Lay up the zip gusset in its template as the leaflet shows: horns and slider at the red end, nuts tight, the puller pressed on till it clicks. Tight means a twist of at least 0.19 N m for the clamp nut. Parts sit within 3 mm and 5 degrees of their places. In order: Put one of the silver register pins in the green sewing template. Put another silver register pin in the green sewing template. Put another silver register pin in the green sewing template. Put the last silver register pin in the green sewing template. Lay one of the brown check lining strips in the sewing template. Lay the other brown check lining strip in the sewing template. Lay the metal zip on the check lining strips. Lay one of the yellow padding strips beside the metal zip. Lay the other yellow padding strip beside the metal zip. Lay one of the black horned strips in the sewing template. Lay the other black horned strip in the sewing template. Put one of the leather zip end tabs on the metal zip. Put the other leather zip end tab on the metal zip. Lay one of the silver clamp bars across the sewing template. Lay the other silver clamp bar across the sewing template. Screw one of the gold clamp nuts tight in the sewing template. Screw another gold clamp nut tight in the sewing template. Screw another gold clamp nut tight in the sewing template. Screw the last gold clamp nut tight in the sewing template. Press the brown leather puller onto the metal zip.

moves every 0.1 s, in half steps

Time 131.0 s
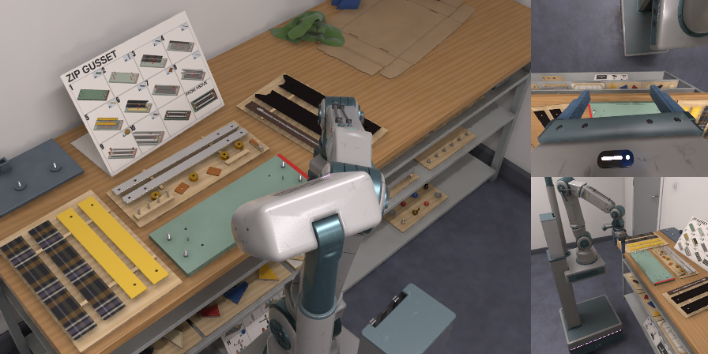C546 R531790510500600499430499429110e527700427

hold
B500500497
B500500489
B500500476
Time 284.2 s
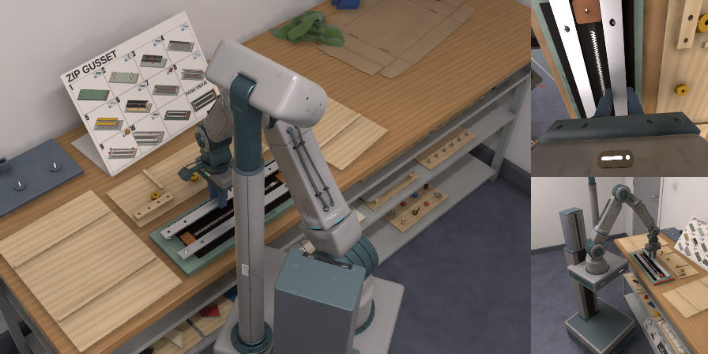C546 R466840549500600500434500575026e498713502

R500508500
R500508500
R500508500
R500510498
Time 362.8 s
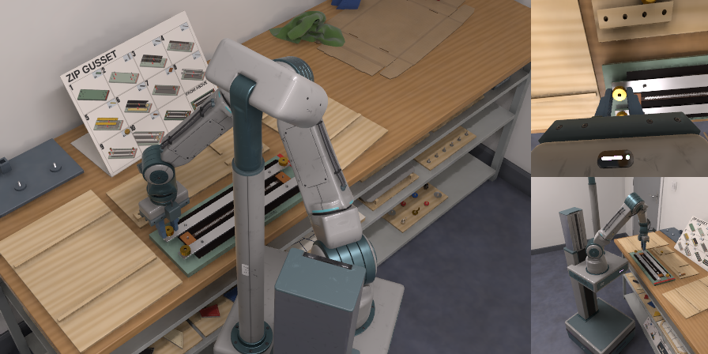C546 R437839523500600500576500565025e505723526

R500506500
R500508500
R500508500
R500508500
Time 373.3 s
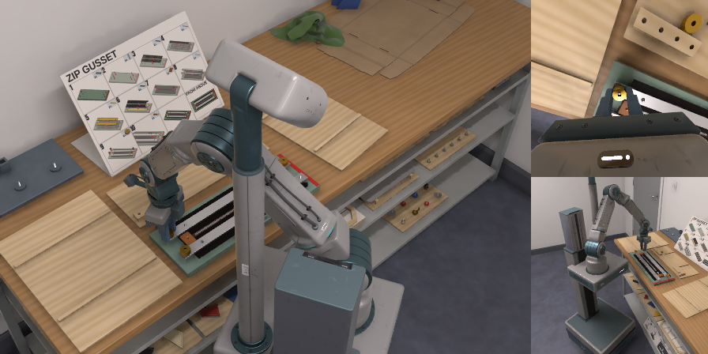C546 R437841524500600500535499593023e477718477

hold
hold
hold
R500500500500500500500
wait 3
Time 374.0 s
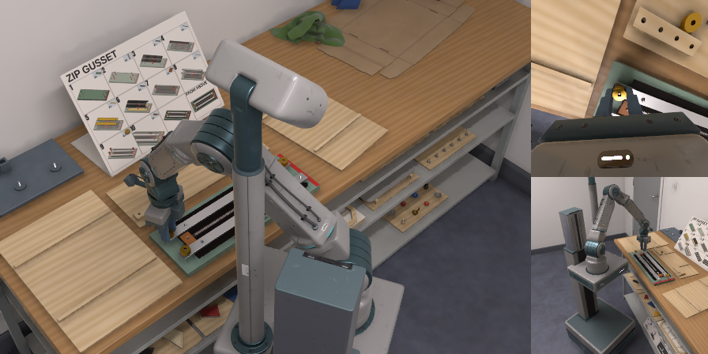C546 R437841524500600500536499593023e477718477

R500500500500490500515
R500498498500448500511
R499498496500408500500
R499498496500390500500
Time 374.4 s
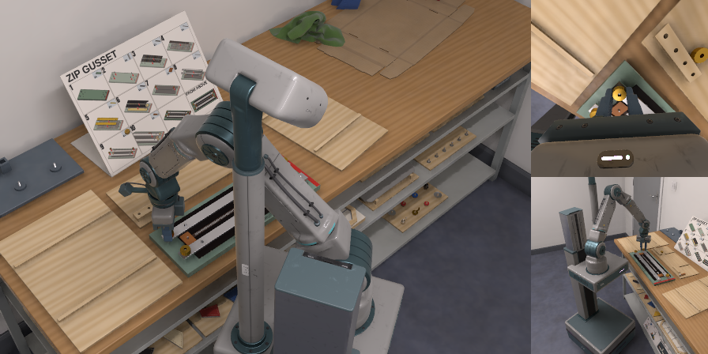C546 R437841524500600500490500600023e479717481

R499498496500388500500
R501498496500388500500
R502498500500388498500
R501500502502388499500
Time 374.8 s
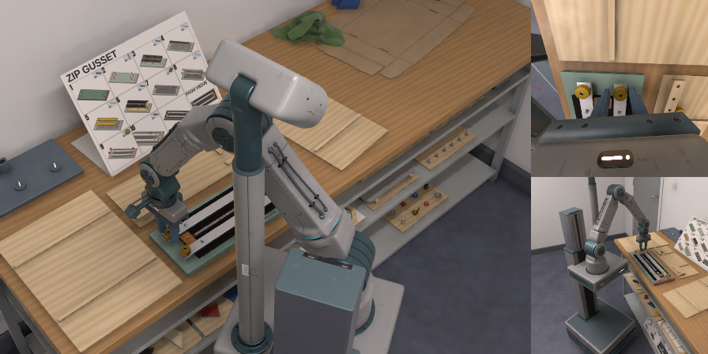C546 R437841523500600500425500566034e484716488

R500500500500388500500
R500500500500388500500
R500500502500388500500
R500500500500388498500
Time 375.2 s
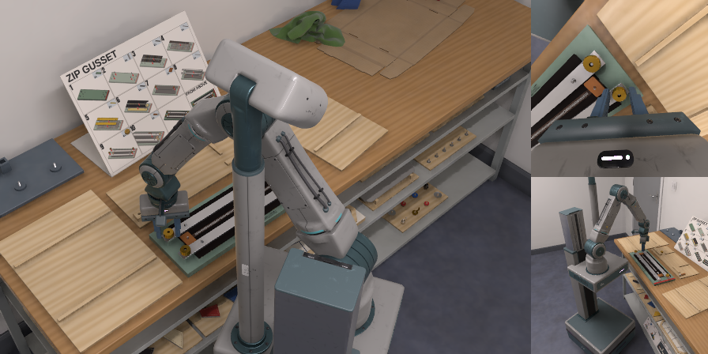C546 R437841523500600500403500476034e488715495

R502498500502388499500
R500500500500388498500
R500500500500388498500
R500500500500388500500
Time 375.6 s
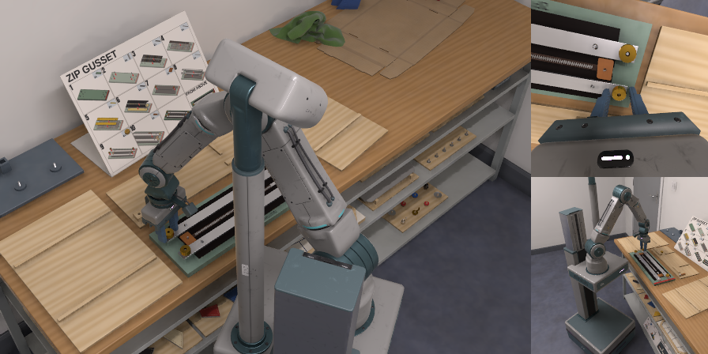C546 R437841523500600500454500411034e491716501

R502500499500388500500
R502500500500388498500
R500500500500390498500
R500500500500390498500
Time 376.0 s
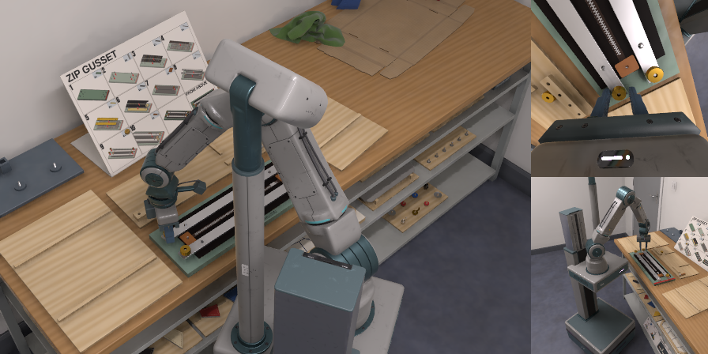C546 R437841523500600500536500407034e496717509

R502500500500388498500
R500500500500388498500
R500500500500388500500
R500502500500388500500
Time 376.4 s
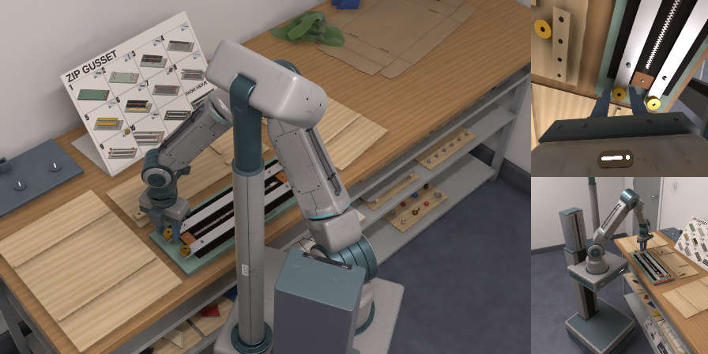C546 R437841523500600500590500457034e500720517

R502500500500388500500e515514531
R500500500500388498500
R500500500502388499500
R500502500500390498500
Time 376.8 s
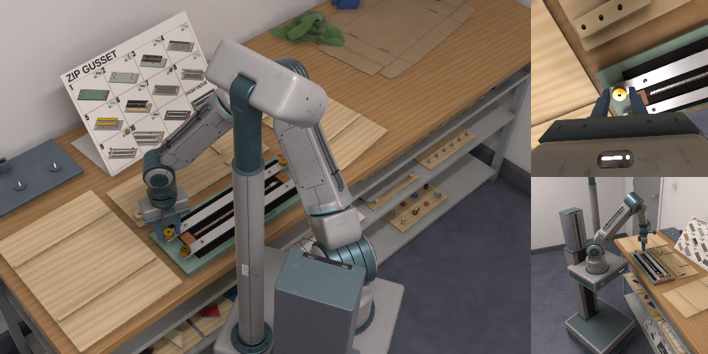C546 R437841523500600500592500540034e503723524

R502500500500396498500
R500500500500436500500
R500500500500478500500
hold
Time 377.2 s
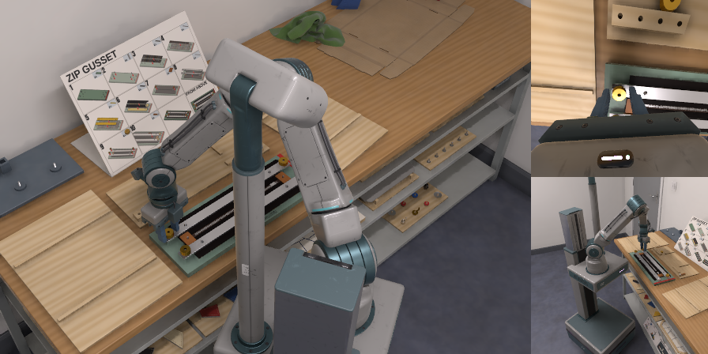C546 R437841523500600500562500579034e506726529

hold
R500500498500548502483
R500500498500596502500
R502498500500612502500
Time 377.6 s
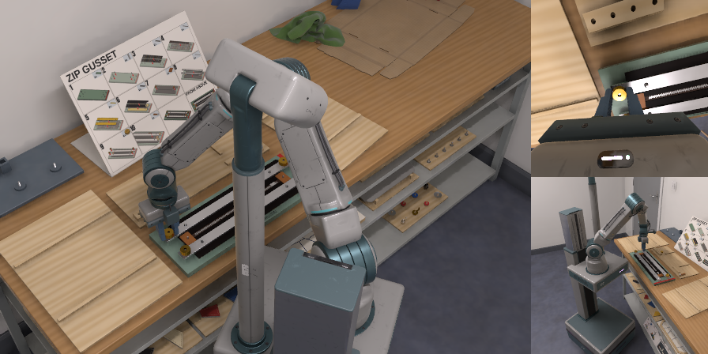C546 R437841523500600500590500543025e504724526

R500498500500612502500
R500498500500612502500
R500498500500612502490
R500498500500612502500
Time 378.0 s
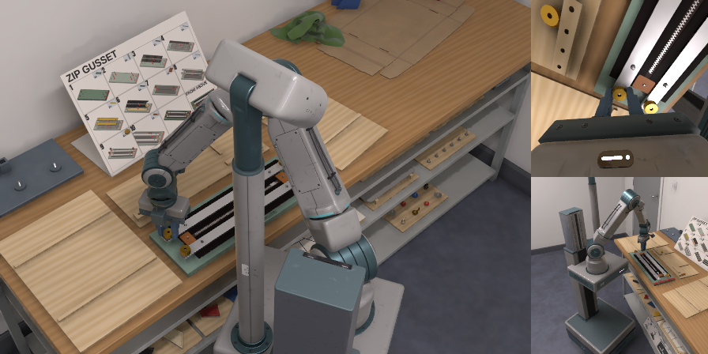C546 R437841523500600500596500471025e500720518

R500498498500612502500
R500498498500612502500
R502498499500612502500
R502498499500612502500
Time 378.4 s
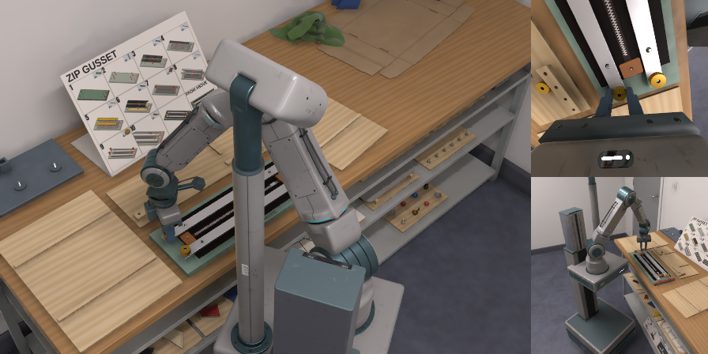C546 R437841523500600500541500409025e496717510

R502498499500612500500
R502498499500612500500
R500498498500612502500
R500498498500612502500
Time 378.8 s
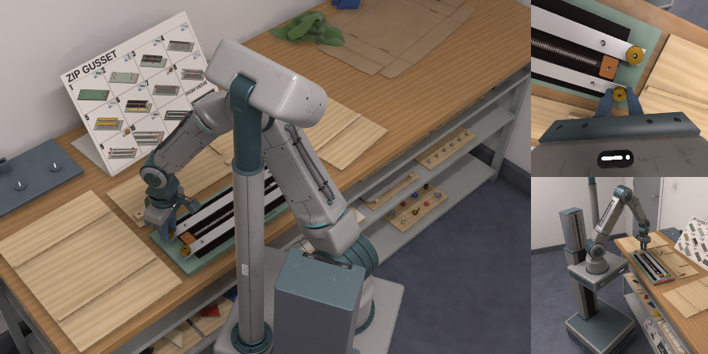C546 R437842523500600500458500409025e492716503

R501498496500612502500
R501498496498612501500
R501498496498612501500
R501498496498612501500e480500464
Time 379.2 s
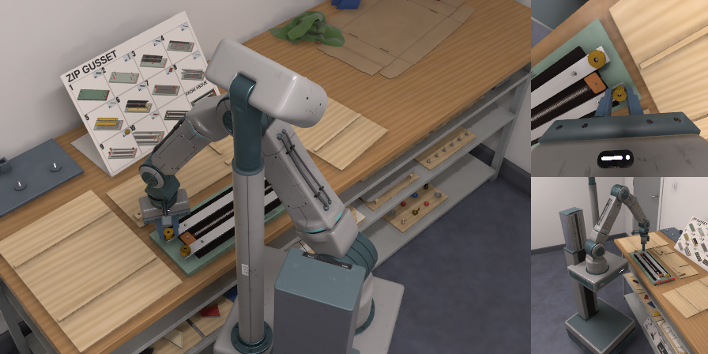C546 R437842523500600500402500483025e488715496

R501498496498612501500
R501498496500612502500
R501498496500612502500
R501498496500610502500
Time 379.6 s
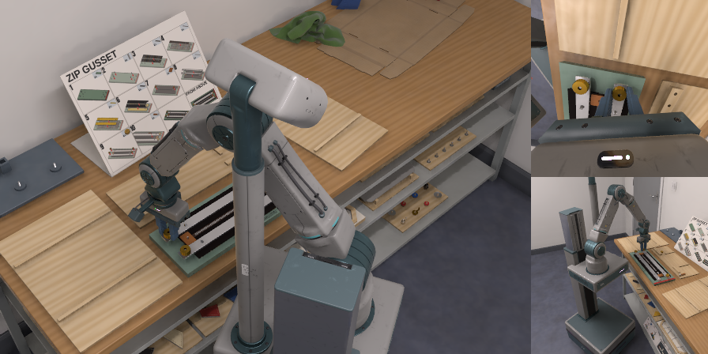C546 R437842524500600500422500563024e484716489

R501498496498610501500
R501498496498612501500
R501498496500612502500
R501498496500612500500
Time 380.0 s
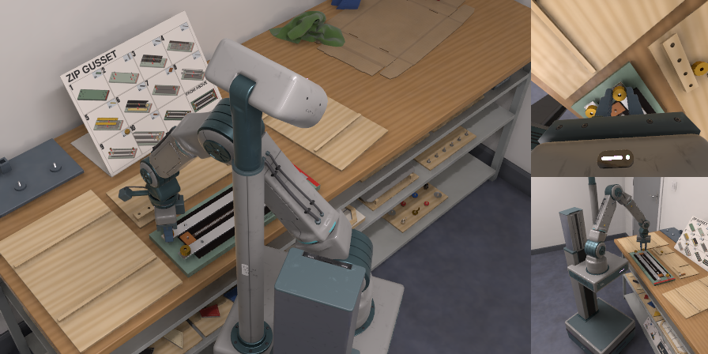C546 R437842524500600500496500600024e480717482

R501498496498604500500
R501498496498564500500
R501498496498522500500
hold
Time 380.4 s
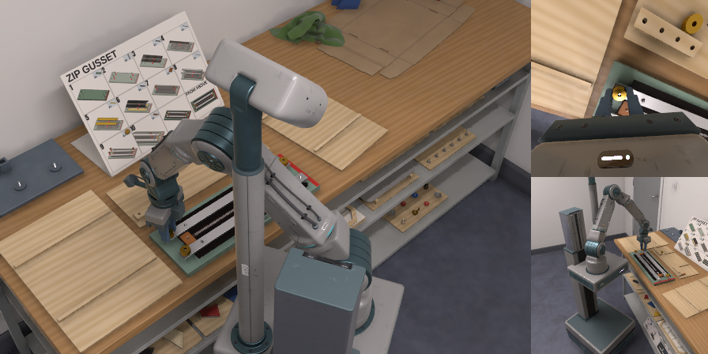C546 R437842524500600500535500594024e478718478

hold
R501498496500452500514
R501498496500404500509
R500498498500386500500
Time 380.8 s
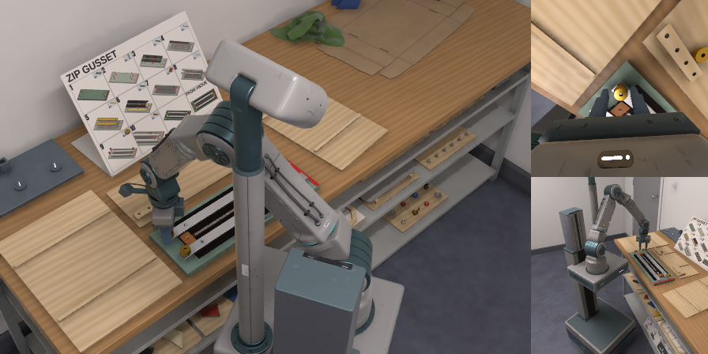C546 R437841523500600500501500600038e480717481

R500500500500386498500
R500500500500388498500
R500500500500388500500
R502500500500388500500
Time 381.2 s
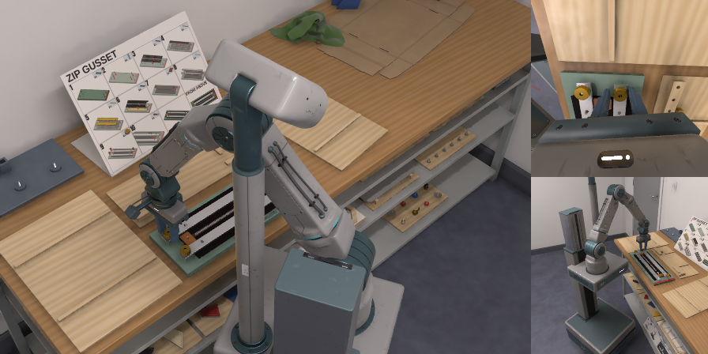C546 R437841523500600500425500566033e484716488

R502500500500388498500
R500500500500388498500
R500500500500388500500
R500500500500388500500
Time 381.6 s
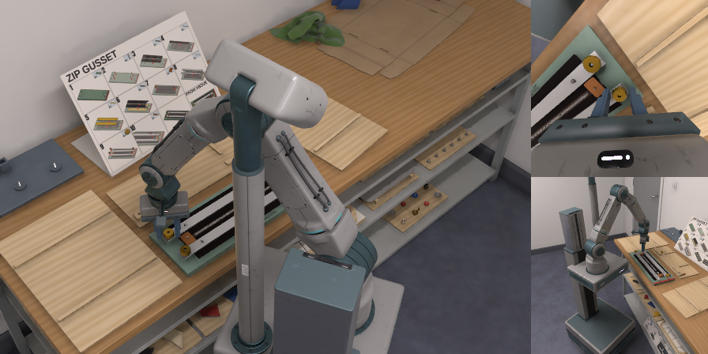C546 R437841523500600500401500487033e488715495

R500500500500388498500
R500500500502388499500
R502500500500388500500
R502500500500390498500
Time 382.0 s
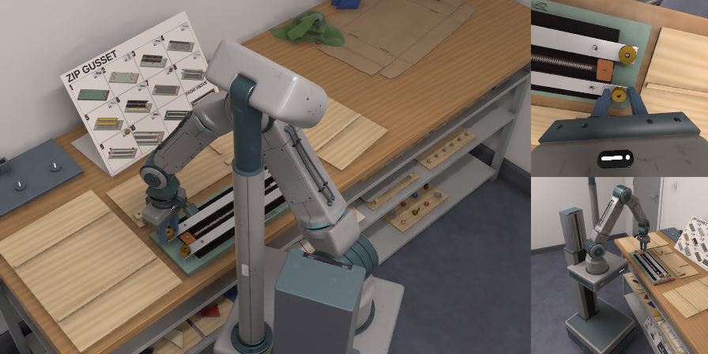C546 R437841523500600500454500411033e492716502

R500500502500390498500e513504524
R500500500500388498500
R500500500500388498500
R502500500500388500500
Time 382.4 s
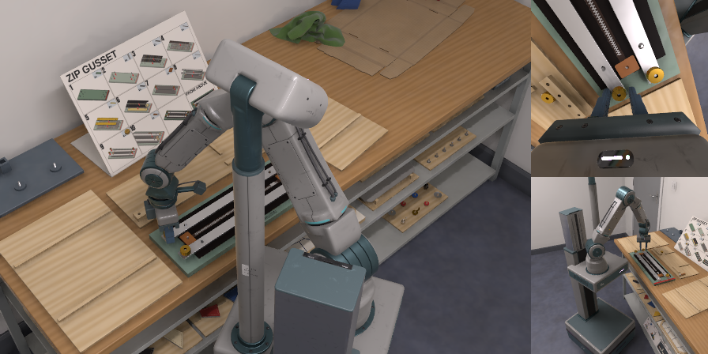C546 R437841523501600500526500404033e495717508

R500500500500388500500
R500500500500388498500
R500500500500388498500
R502500500500388498500
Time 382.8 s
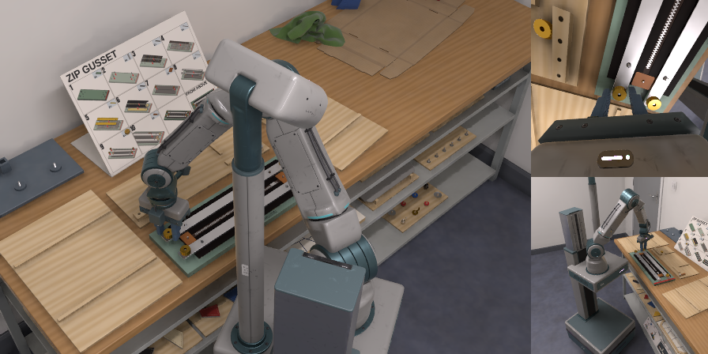C546 R437841523500600500594499467033e499720516

R502500500500388500500
R500500500500390500500
R500500500500390498500
R500500500500388498500
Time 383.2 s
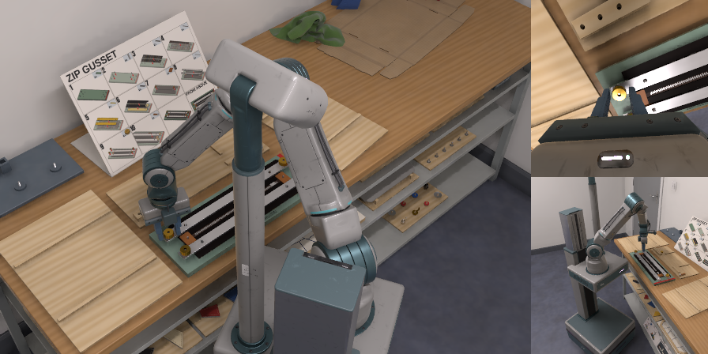C546 R437841523500600500587500549033e503724525

R500502500500396500500
R500500500500436500500
R500500500500478500500
hold
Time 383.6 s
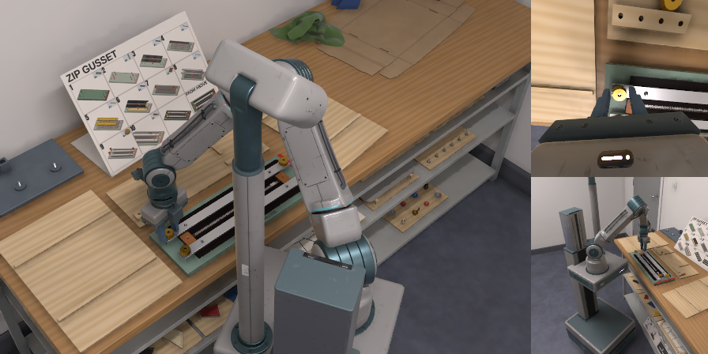C546 R437841523500600500562500579033e506727530

hold
R502500499500548500484
R502500499500594502500
R500498498500610502500
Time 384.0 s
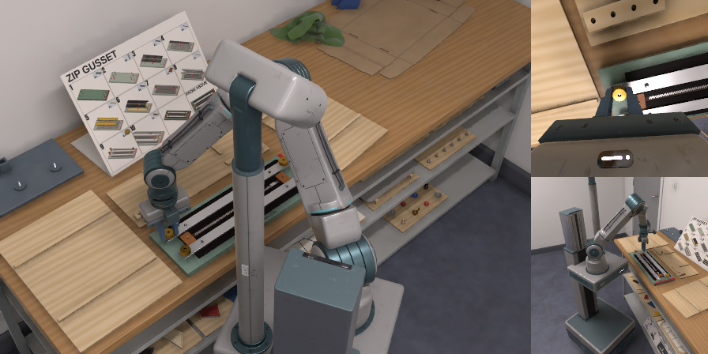C546 R437842523500600500590500544023e504725526

R500498500500612502500
R500498500500614500500
R500498500500614502493
R502498500500612502504
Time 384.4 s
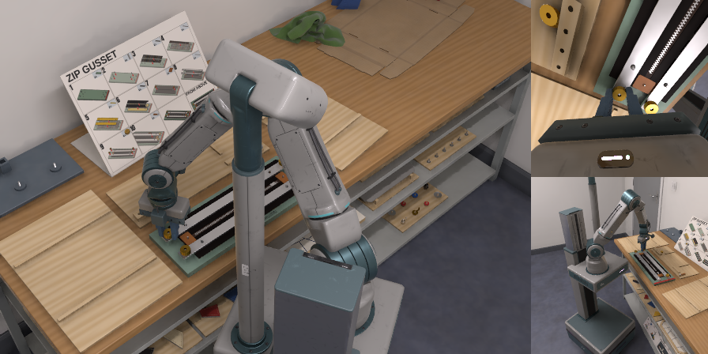C546 R437842523500600500592500460023e500720518

R502498500500612502500
R502498499500612502500
R502498499500612502500
R502498499500612502500
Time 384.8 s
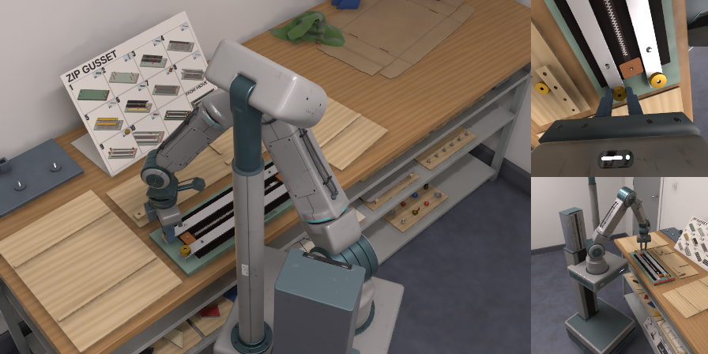C546 R437842523500600500531500405023e496718510

R502498499500612500500
R502496499500612500500
R502496499500612502500e481492460
R503496497500612502500
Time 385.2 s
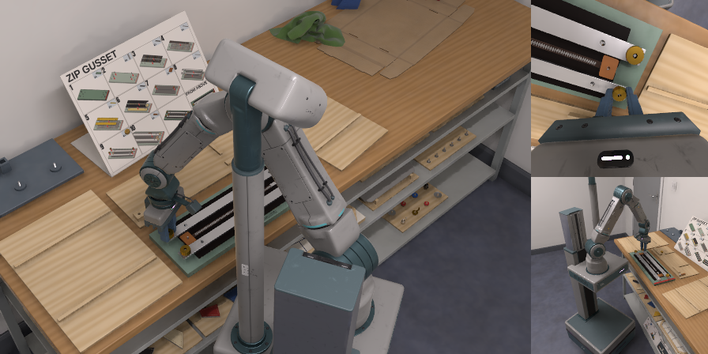C546 R437842523500600500448500414023e492716503

R501496496500612502500
R501496496498612501500
R501496496498610501500
R501498496498610501500
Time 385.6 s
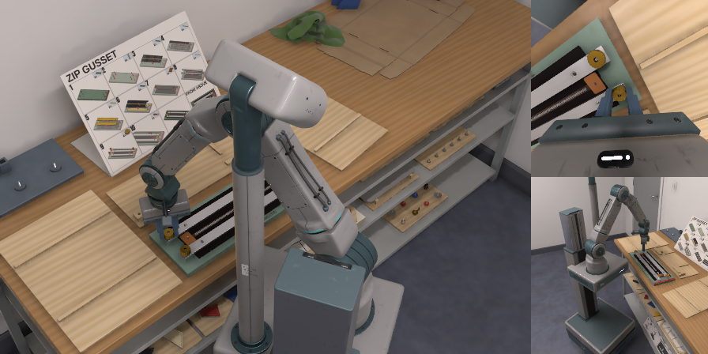C546 R437842524500600500404500472023e488716496

R501498496498612501500
R501498494498612501500
R500498494500612502500
R500498494500612502500
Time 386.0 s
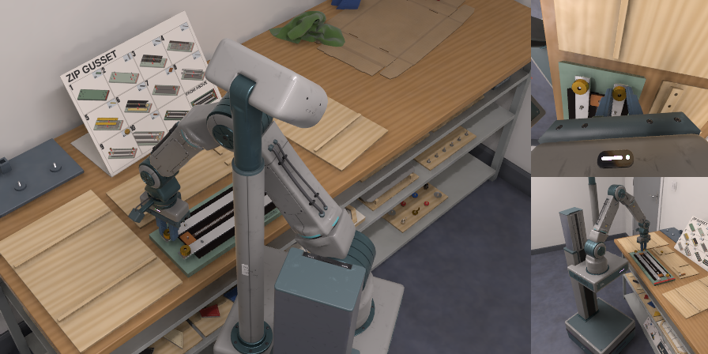C546 R437842524501600501422500563023e484716489

R500498494498612501500
R500498494498612501500
R500498494500612502500
R500498494500612502500e479508462
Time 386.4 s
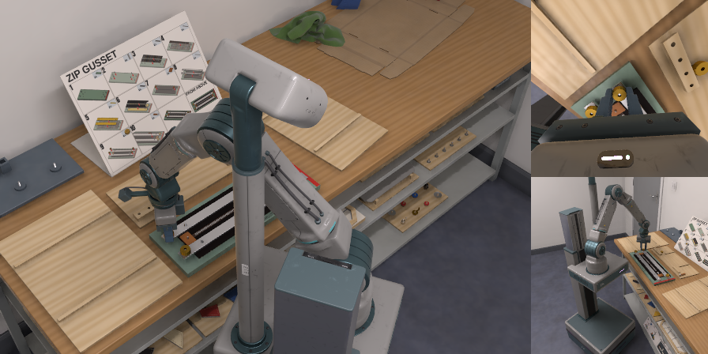C546 R437842524500600500496500600023e480717483

R500498494500604502500
R499498496500564502500
R500500500500500500500
hold
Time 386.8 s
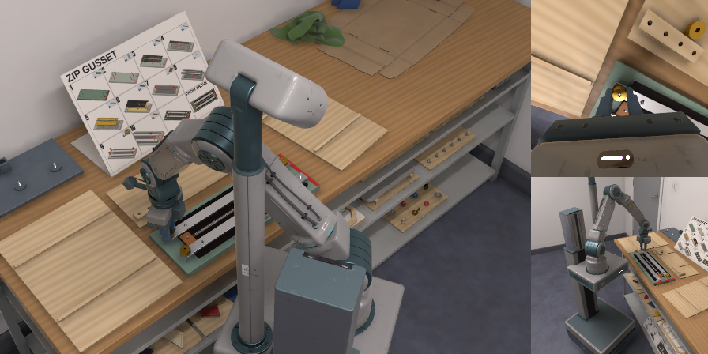C546 R437842524500600501526499597024e478718479

R500500498
hold
hold
R500500498500498500515
R500500498500498500509
